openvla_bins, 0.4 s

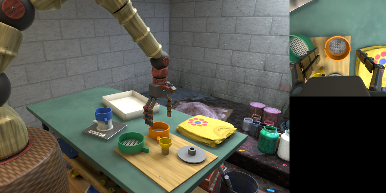R 68 107 1018, 1 94 34, 75 -24 62, 118. Camera 539, -1 -94 -34

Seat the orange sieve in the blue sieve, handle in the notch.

127 136 131 128 128 128 227
